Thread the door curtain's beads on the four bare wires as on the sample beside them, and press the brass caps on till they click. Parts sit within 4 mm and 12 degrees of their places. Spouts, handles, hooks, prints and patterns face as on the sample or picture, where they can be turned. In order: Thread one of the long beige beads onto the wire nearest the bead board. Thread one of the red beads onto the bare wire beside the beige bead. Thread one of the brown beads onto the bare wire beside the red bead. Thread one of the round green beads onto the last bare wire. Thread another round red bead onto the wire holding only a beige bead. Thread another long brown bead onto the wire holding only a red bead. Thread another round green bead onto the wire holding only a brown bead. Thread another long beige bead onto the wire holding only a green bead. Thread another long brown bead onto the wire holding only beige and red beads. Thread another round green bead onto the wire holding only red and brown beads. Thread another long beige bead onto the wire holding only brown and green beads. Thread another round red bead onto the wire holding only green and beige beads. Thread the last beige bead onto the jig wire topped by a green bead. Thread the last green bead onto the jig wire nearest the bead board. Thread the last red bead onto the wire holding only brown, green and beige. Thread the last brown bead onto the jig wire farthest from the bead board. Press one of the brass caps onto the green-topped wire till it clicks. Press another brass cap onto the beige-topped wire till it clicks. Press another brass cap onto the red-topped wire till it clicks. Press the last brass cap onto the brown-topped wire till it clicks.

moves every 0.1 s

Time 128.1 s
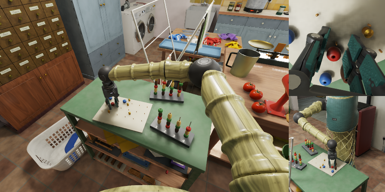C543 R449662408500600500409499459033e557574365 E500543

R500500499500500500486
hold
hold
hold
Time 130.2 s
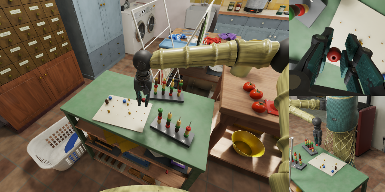C543 R500626379500600501401499517023e612548348 E500543

R545487475499516500500
R546489475499515500500e544498471
R546491475499515499500
R546493476499514499500
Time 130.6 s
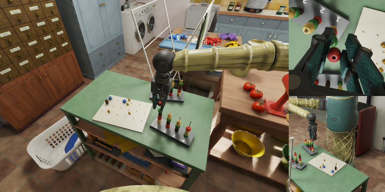C543 R520621368499600501408499539023e632545335 E500543

R545495475499513499500
R544498475499512500500
R541503477500510500500
R531507483500506499500e527511474
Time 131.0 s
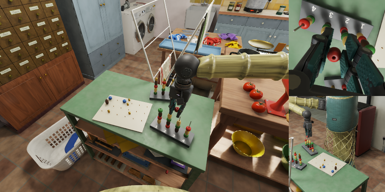C542 R538621358499600501415499553023e649546319 E500543

R520508489499504499500
R509506495
hold
hold
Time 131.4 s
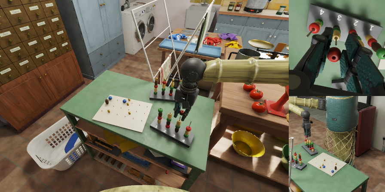C543 R542623356500600500416500555023e654549315 E500543

hold
R497501496
R495503493
R496504495
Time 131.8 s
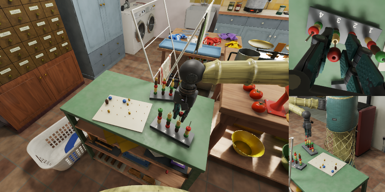C543 R541624354500600500416500555023e653549315 E500543

R498506498
R499508499
R500511500
R500515500
